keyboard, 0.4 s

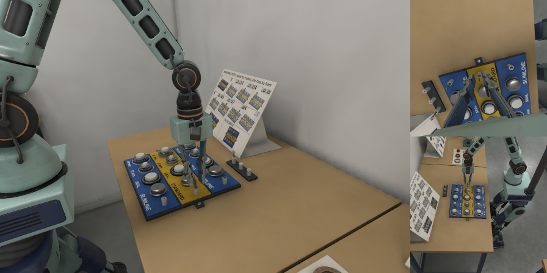R -48 377 575, 0 100 0, -90 0 -44, 22. Base. Camera 435, -2 40 91, 100 6 0

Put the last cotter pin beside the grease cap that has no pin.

> d23 r21 w31
